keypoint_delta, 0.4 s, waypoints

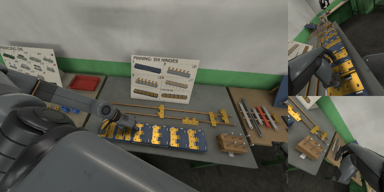R 537 498 57, 32 94 -9, 28 0 96, 8, tips 17 29 108, 25 63 109, 6 44 75, -13 41 66. L -83 624 217, -2 100 -7, -100 -2 -4, 16, tips 17 -23 108, 26 -67 109, 6 -45 64, -13 -42 57. Base. Head 26 54. Camera 676, 0 81 59, 100 0 0

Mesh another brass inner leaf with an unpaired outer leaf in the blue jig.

R504498529480503485497503498t500494500i501506500m500500500r500500500 L491471516496499499505499499t500499501i500499500m500501504r500501504 B500500500
